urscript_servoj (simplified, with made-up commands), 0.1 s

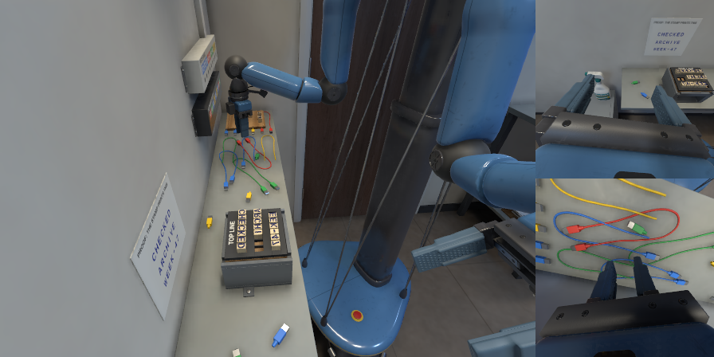R joints 28 -9 119 1 -111 -32, 340 -349 107, 0 1 -100, -7 100 1, 30. L joints 67 2 119 67 -101 109, 402 455 292, 84 -33 -42, -43 -89 -16, 94. Torso joints 803. Base. Camera 620 515 552, -32 -74 -59, -91 42 -3
right: servoj([0.4841, -0.1507, 2.0792, 0.0143, -1.9301, -0.5529])
right: rq_move(173)
left: servoj([1.1681, 0.0315, 2.0763, 1.1778, -1.7639, 1.9004])
left: rq_move(0)
set_torso([0.803])
set_base([0.000, 0.000, 0.0000])

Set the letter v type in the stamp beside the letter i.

right: servoj([0.6575, -0.1261, 2.0394, 0.0003, -1.9133, -0.9585])
left: servoj([1.1674, 0.0311, 2.0772, 1.1769, -1.7634, 1.9009])
set_base([0.000, 0.000, -0.0001])
